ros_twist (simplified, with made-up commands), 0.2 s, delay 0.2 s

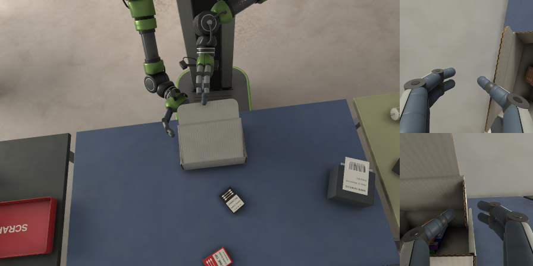R 491 -114 116, 99 9 5, 9 -99 4, 38, tips 0 -28 145, 12 27 146, -12 27 146. L 439 -19 264, 100 -8 5, 5 0 -100, 37, tips 0 28 145, 12 -27 146, -12 -27 147. Base. Camera 868 18 1016, -37 -6 -92, 2 100 -8

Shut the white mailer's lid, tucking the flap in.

right_twist: {linear: {x: -0.093, y: -0.013, z: 0.003}, angular: {x: 0.01, y: 0.19, z: 0.00}}
right_gripper: {position: 0.040}
right_thumb: {thumb_x: 0.000, thumb_y: 0.000, thumb_z: 0.000}
right_index: {index_x: 0.000, index_y: 0.000, index_z: 0.000}
right_middle: {middle_x: 0.000, middle_y: 0.000, middle_z: 0.000}
left_twist: {linear: {x: 0.000, y: 0.000, z: 0.000}, angular: {x: 0.00, y: 0.00, z: 0.00}}
left_gripper: {position: 0.040}
left_thumb: {thumb_x: 0.000, thumb_y: 0.000, thumb_z: 0.000}
left_index: {index_x: 0.000, index_y: 0.000, index_z: 0.000}
left_middle: {middle_x: 0.000, middle_y: 0.000, middle_z: 0.000}
cmd_vel: {linear: {x: 0.000, y: 0.000}, angular: {z: 0.00}}
